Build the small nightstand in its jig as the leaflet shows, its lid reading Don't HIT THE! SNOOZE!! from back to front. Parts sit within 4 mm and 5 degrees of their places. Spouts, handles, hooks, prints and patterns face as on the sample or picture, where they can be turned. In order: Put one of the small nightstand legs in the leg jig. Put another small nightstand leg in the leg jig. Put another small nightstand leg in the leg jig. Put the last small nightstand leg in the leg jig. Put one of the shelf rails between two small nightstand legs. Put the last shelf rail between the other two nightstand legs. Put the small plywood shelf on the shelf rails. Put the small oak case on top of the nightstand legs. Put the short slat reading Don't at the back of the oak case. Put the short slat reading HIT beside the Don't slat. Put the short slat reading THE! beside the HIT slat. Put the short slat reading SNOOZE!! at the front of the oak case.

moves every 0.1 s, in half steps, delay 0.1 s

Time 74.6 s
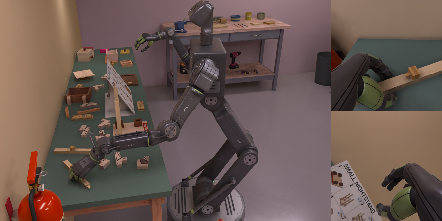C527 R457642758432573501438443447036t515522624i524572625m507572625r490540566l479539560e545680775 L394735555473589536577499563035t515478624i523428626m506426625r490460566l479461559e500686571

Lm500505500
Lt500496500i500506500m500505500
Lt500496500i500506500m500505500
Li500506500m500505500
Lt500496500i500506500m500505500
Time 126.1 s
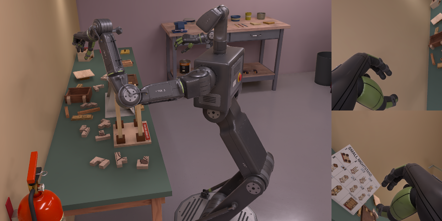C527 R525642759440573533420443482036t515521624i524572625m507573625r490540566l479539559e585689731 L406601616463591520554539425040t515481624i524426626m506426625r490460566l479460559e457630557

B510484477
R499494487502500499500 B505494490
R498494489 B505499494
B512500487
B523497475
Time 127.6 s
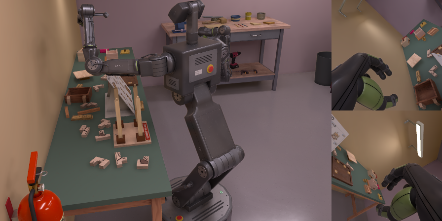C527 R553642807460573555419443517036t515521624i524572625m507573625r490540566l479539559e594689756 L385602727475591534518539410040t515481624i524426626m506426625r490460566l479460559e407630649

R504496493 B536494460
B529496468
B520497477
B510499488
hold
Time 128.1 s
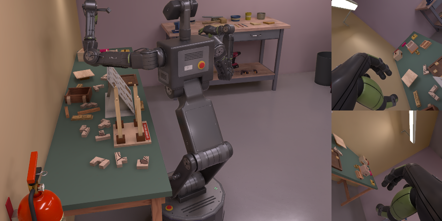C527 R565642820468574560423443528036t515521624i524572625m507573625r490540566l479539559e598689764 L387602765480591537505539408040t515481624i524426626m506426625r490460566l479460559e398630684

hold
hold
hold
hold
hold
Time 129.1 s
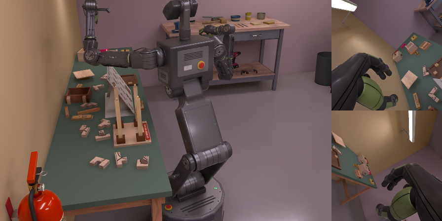C527 R566642820468573560423443528036t515521624i524572625m507573625r490540566l479539559e598689764 L388601765480590537504539408040t515481624i524426626m506426625r490460566l479460559e398630685

L486508513493486501500
L480512516490478502500
L475514516489474503500
L472518519487470502500
L467526519486468501500
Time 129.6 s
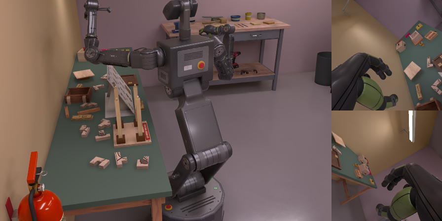C527 R566642820468573560423443528036t515521624i524572625m507573625r490540566l479539559e598689764 L383604769474592528517533407040t515481624i524426626m506426625r490460566l479460559e399628689

L468544510485470499500
L471566496486474497500
L477584479490482493500
L487590466496492491500
L491592457498498490500
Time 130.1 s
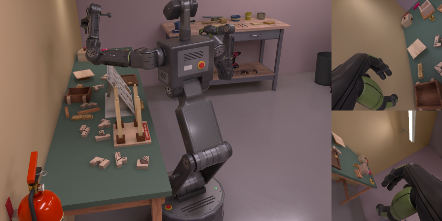C527 R566642820468573560423443528036t515521624i524572625m507573625r490540566l479539559e598689764 L374622768473596508542519411040t515481624i524426626m506426625r490460566l479460559e398635686

L495592454499500488500
L497592455499502486500
L497590458499502486500e498532422
L497592458499500488500
L498590456499500488500
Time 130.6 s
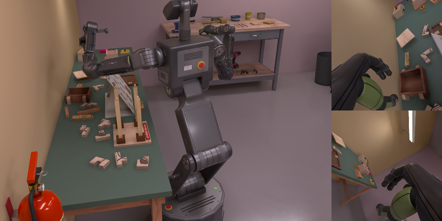C527 R566642820468573560423443528036t515521624i524572625m507573625r490540566l479539559e598689764 L373649756484598507543513411040t515481624i524426626m506426625r490460566l479460559e397646665

L497590455499502488500
L496592457499502488500
L496592457499500488500
L497590458499500488500
L497590458500502487500
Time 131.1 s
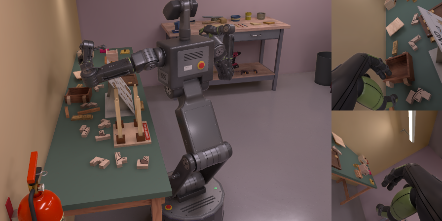C527 R566642820468573560423443528036t515521624i524572625m507573625r490540566l479539559e598689764 L372675744495600507544508411040t515481624i524426626m506426625r490460566l479460559e400645645

L496592457500502487500
L496590457499500488500
L496592457498500490500
L496592461498500490500
L495594466498500490500
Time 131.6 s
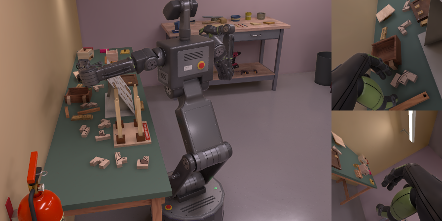C527 R566642820468573560423443528036t515521624i524572625m507573625r490540566l479539559e598689764 L371701733506600506544503410040t515481624i524426626m506426625r490460566l479460559e402641637

L499588477499500493500
L501580485
L502566492
L501548498500500500500
L502524501
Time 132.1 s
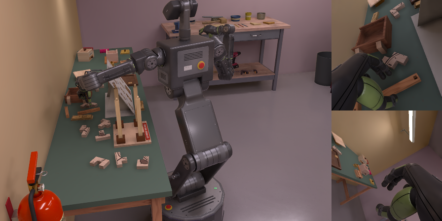C527 R566642820468573560423443528036t515521624i524572625m507573625r490540566l479539559e598689764 L371723728511599505544500410040t515481624i524426626m506426625r490460566l479460559e404650638

hold
hold
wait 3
L500496500
hold
hold
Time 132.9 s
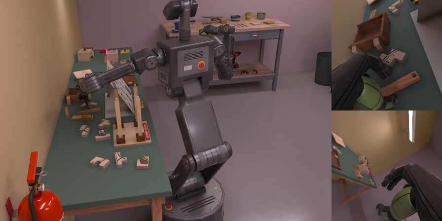C527 R566642820468573560423443528036t515521624i524572625m507573625r490540566l479539559e598689764 L371725729511599505544500410040t515481624i524426626m506426625r490460566l479460559e404651639

hold
L493512501
L486528501
L486536501500502500500
L490536502t500499500i500501500
L497532501t500495499i499504499m500503499r500500499
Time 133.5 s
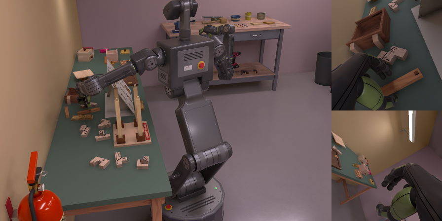C527 R566642820468573560423443528036t515521624i524572625m507573625r490540566l479539559e598689764 L368730729511599505544500410040t515481624i524426626m506426625r490460566l479460559e405656641

L503522499t500497500i500503500m500503500r499500500
L503508499t500496500i500502500m500502500
Lt500501500i500499500m500499500r500500501
Lt500501500i500499500m500501500
L501498498t500496500i500505500m500505500
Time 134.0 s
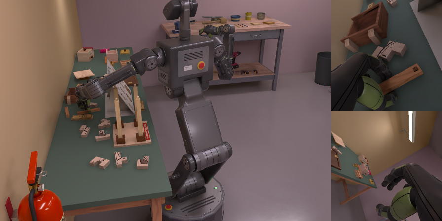C527 R566642820468573560423443528036t515521624i524572625m507573625r490540566l479539559e598689764 L368735729511599505543500410034t515477624i524429625m506428625r490460566l479460559e406660643

Lt500496500i500505500m500504500
Lt500496500i500506500m500505500
Lt500497500i500505500m500505500
Lt500497500i500505500
Lt500497500i500506500m500505500
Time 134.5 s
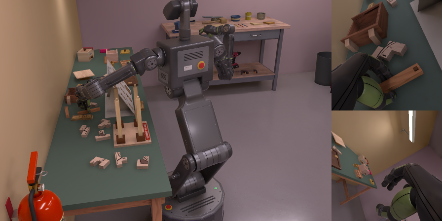C527 R566642820468573560423443528036t515521624i524572625m507573625r490540566l479539559e598689764 L368735729511599505543500410021t515472624i524437626m506436625r490460566l479460559e406660643

Lt500496500i500506500m500505500
Lt500501500i500501500m500505500
Lt500499500i499502499m500501500
Lt500494499i499504499m500501499r500500499
Lt501488497i499506498m500502498r500500497l500500498
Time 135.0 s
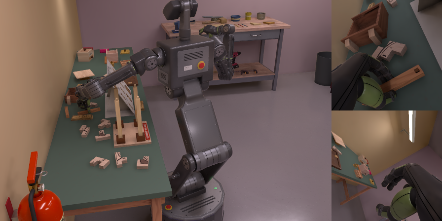C527 R566642820468573560423443528036t515521624i524572625m507573625r490540566l479539559e598689764 L368735729511599505543500410018t515473625i524440626m506440626r490460566l479460559e406660643

Lt501487496i499506498m500504498
Lt501488497i499506498r500500497l501500497
Li499507498m500506498r500500497
Lr500500497l501500498
Lr500500497l500500498
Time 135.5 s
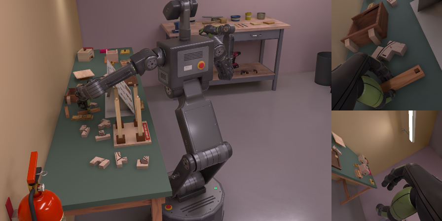C527 R566642820468573560423443528036t515521624i524572625m507573625r490540566l479539559e598689764 L368735729511599505543500410015t515471624i524441626m507440625r490460562l479460556e406660643

hold
L501494498t501488497m499505498r500500497l500500498
L501476498
L503454499r500499498l500499498
L503432499502498501500
L503416499
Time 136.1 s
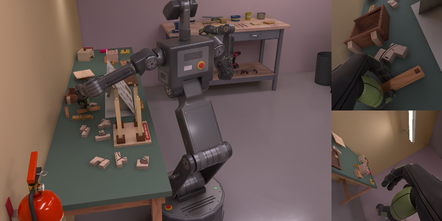C527 R565642820468573560423443528036t515521624i524572625m507573625r490540566l479539559e598689764 L368731729511599505543500410015t515471624i524441626m506440625r491460558l479460553e405657641

L504404502498492499500t502488497r499499499l500499499
L506398506496486495500
L508394511494480494500
L506396514494478494500r500498499
L502400522496480495500
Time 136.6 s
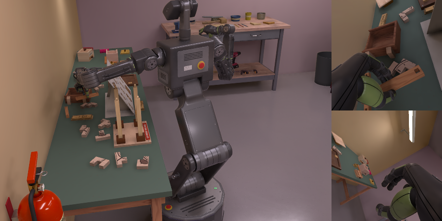C527 R566642820468573560423443528036t515521624i524572625m507573625r490540566l479539559e598689764 L368705731512599504553497415015t515471624i524441626m506440625r490459557l478458551e402644638

L495402531496484498500
L486408543499490502500
L479414552503496504500e487524568
L473420556506502506500
L468420556505502507500
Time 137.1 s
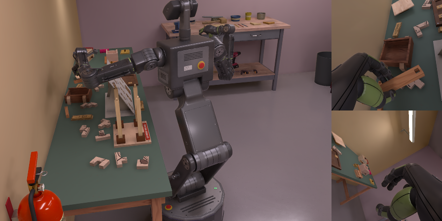C527 R566642820468573560423443528036t515521624i524572625m507573625r490540566l479539559e598689764 L364678742512599505563496422015t515471624i524441626m506440625r490457556l478458551e399648653

L468426547503500506500
L469432538
L470444527502496501500
L477458517
L487476507
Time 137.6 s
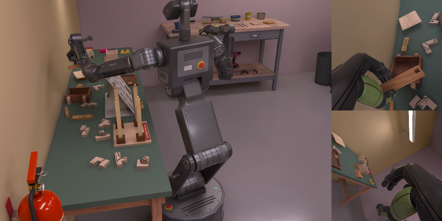C527 R566642820468573560423443528036t515521624i524572625m507573625r490540566l479539559e599689764 L356662753509599507563500422015t515471624i524441626m506440625r490457556l478458551e397646669

L497490501
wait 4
L501498498
hold
hold
hold
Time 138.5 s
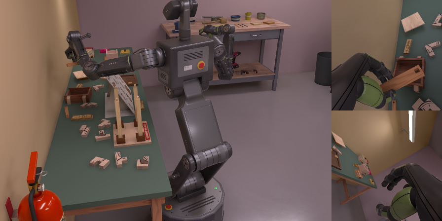C527 R566642820468573560423443528036t515521624i524572625m507573625r490540566l479539559e599689764 L354659754509599507563500423015t515471624i524441626m506440625r490457556l478458551e397645672

B500499502
B500494508
B499487517
B499480527
L511494501499500502500 B498474536
B498469544
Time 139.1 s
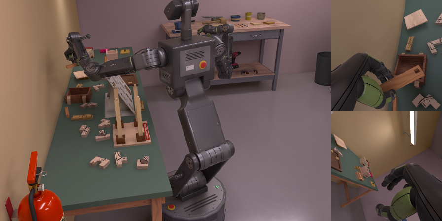C527 R563642823466573559421443525036t515521624i524572625m507573625r490540566l479539559e599689769 L355659748509599508567500426015t515471624i524441626m506440625r490457556l478458551e402645668

B498464551
B499458559
B499454564
B499450569
B499447574
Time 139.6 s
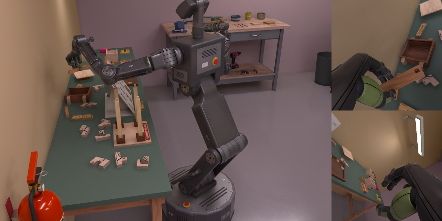C527 R552642837454573550418443508036t515521624i524572625m507573625r490540566l479539559e598689792 L364659721507599509581500441015t515471624i524441626m506440625r490457556l478458551e427645653

L503496500 B499444578
B500443579
B500443579
B499442581
B499443580
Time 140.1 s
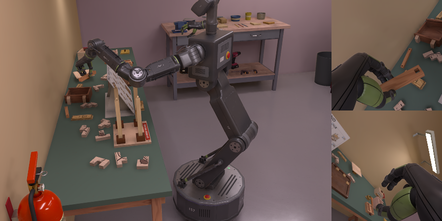C527 R533642854442573535419443484036t515521624i524572625m507573625r490540566l479539559e590689824 L386659688504599510594500467015t515471624i524441626m506440625r490457556l478458551e466645641

B500445578
B499447574
B499450570
B499454565
B499458559
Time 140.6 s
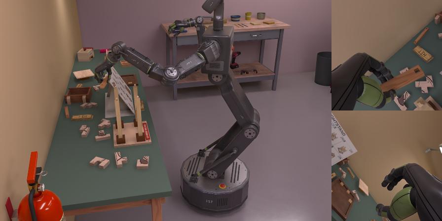C527 R509642864434573516427443461036t515521624i524572625m507573625r490540566l479539559e572689851 L417659663501599511600500496015t515471624i524441626m506440625r490457556l478458551e506645640

B498462553
B499468545
B499474537
B499480528
B499486519
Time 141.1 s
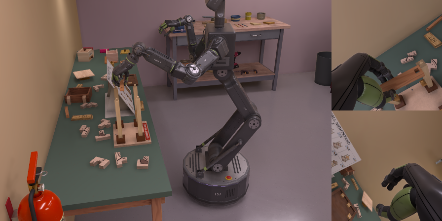C527 R492642867432573503436443448036t515521624i524572625m507573625r490540566l479539559e556689866 L440659652498599511599500515015t515471624i524441626m506440625r490457556l478458551e532645646

B499493510
hold
hold
hold
hold
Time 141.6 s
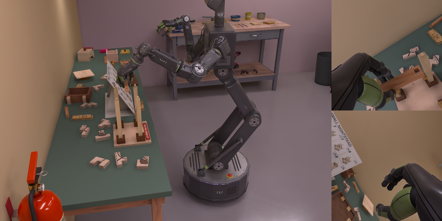C527 R489642866432573501438443446036t515521624i524572625m507573625r490540566l479539559e553689868 L444659649498599511598500519015t515471624i524441626m506440625r490457556l478458551e537645648

hold
hold
hold
hold
hold
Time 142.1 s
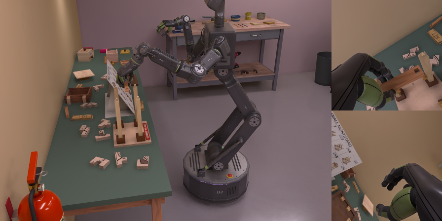C527 R489642866432573501438443446036t515521624i524572625m507573625r490540566l479539559e553689868 L444659650498599511598500519015t515471624i524441626m506440625r490457556l478458551e537645648

L498508512t501487496m500504498
L494520522502502500500
L494546522502504500500
L496570512
L498588504500504502500
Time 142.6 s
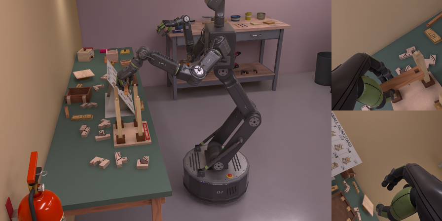C527 R489642866432573501438443446036t515521624i524572625m507573625r490540566l479539559e553689868 L443667653499599512599499517015t515470624i524440626m506439625r490457556l478458551e537648648

L500594500
L500590500500502500500
L500580502500502500500
L500564502500502500500
L502546502500502500500
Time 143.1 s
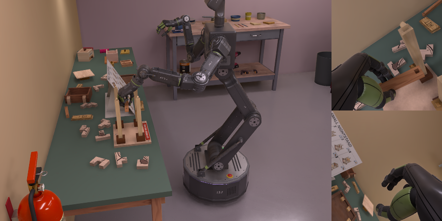C527 R489642866432573501438443446036t515521624i524572625m507573625r490540566l479539559e553689868 L442693653499599512599500514015t515470624i524440626m506439625r490457556l478458551e542658649

L502524502
hold
hold
hold
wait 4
L490502500500498500500
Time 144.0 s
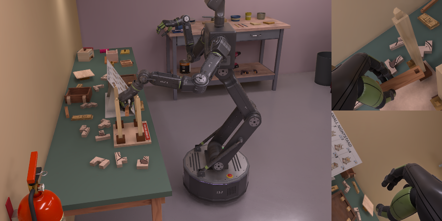C527 R489642866432573501438443446036t515521624i524572625m507573625r490540566l479539559e553689868 L442696653499599512599500514015t515470624i524440626m506439625r490457556l478458551e542659649

L480506500500498498500
L476510500500496496500
L478510500
L488504500
hold
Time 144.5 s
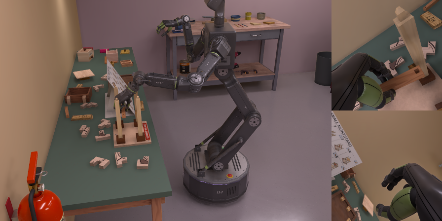C527 R488642866432573501438443446036t515521624i524572625m507573625r490540566l479539559e553689868 L437699653501599512599497516015t515470624i524440626m506439625r490457556l478458551e536660654

hold
hold
hold
hold
L498500500
L494500498500502498500
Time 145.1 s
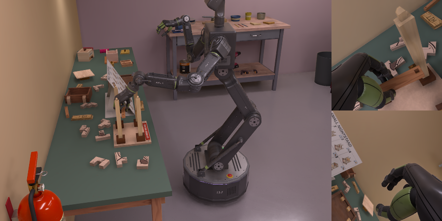C527 R489642866432573501438443446036t515521624i524572625m507573625r490540566l479539559e553689868 L437699653500599512599498516015t515470624i524440626m506439625r490457556l478458551e536660654

L492500498500504498500
L492500500500506500500
L494498498
L498496494
L502496494
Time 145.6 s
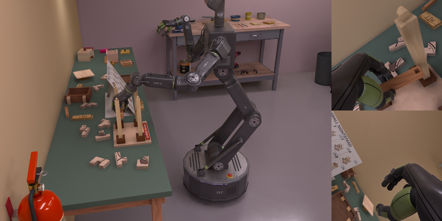C527 R489642866432573501438443446036t515521624i524572625m507573625r490540566l479539559e553689868 L434699653502599512599497513015t515470624i524440626m506439625r490457556l478458551e533659656

L500496494t502488497m500505498
L496498496498498500500
L490498498498496500500
L488498498500492500500
L488496498500492502500
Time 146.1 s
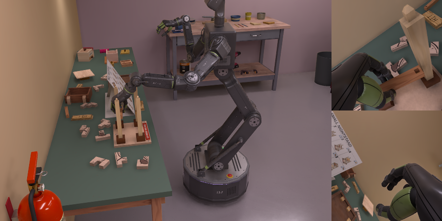C527 R489642866432573501438443446036t515521624i524572625m507573625r490540566l479539559e553689868 L433700651502599512599497514015t515470624i524440626m506439625r490457556l478458551e531659657

L490498500500492502500
L490500502500492500500
L494502502500494500500
L500506500
L504510502
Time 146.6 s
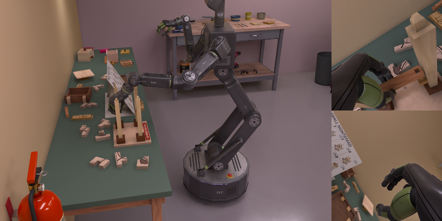C527 R489642866432573501438443446036t515521624i524572625m507573625r490540566l479539559e553689868 L430700651500599512598497521015t515470624i524440626m506439625r490457556l478458551e528658659

L504514500
hold
L502508498
hold
L504506498
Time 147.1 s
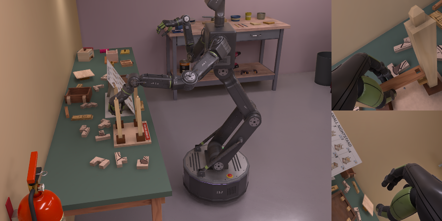C527 R489642867432573501438443446036t515521624i524572625m507573625r490540566l479539559e553689868 L429701652500599512598498522015t516471624i524441626m506440625r490457556l478458551e528659660

L504506498t501484495i499508497m499506498
L504510498t502475491i498513496m499510496r500500501
L504514498t503469487i497515494m499513494
L504516496r499500500
L504516496i496516493m500513494r500500499
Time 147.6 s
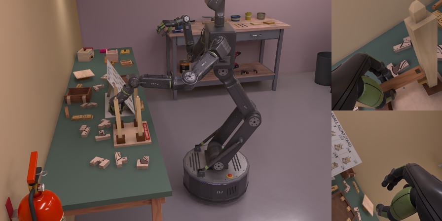C527 R489642867432573501438443446036t515521624i524572625m507573625r490540566l479539559e553689868 L429702652500599512598498522014t516470624i525441626m506440625r490457557l478458551e529659660

L504516496i497516494
L504516496
L504516496
L504516496
L504516496
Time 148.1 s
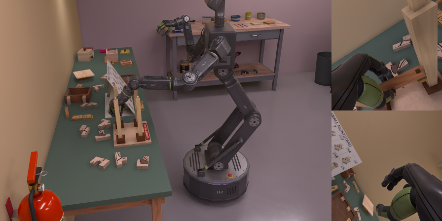C527 R489642867432573501438443446036t515521624i524572625m507573625r490540566l479539559e553689868 L429705652500599512598498522014t516469624i525441626m507440625r490457556l478458551e528660660

L502498498500500500500
hold
L502496498500500500500
hold
hold
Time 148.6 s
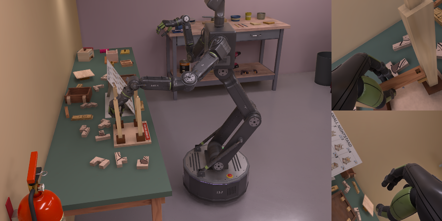C527 R488642866432573501438443446036t515521624i524572625m507573625r490540566l479539559e553689868 L429705651500599512598497522014t516469624i525441626m507440625r490457556l478458551e529660660

hold
hold
L504500498
L504502498t504466485i495518492m498516492
L506506496i495519492m498517492
L506508496t504465484
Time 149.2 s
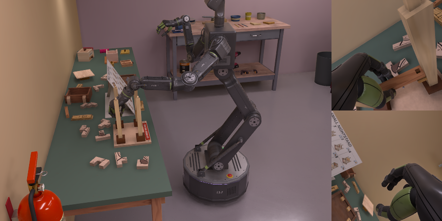C527 R489642866432573501438443446036t515521624i524572625m507573625r490540566l479539559e553689868 L430705651500599512598498521014t516469624i524441626m506440625r490457556l478458551e529660660

hold
hold
L504510490
L506512488
L508514486
L508516484
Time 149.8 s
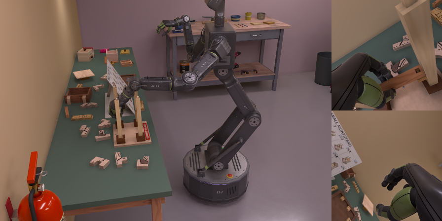C527 R489642867432573501438443446036t515521624i524572625m507573625r490540566l479539559e553689868 L430706651499599512598498521014t516469624i524441626m506440625r490457556l478458551e529661660

L508516484
hold
hold
L506514488
L506516490
